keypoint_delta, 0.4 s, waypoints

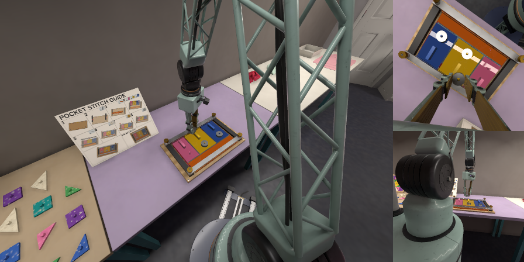R -22 595 571, 1 100 2, -44 2 -90, 38. Base. Head -13 48. Camera 705, 0 74 67, 100 0 0

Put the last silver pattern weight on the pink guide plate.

R488511405482501460515499528 B500500500
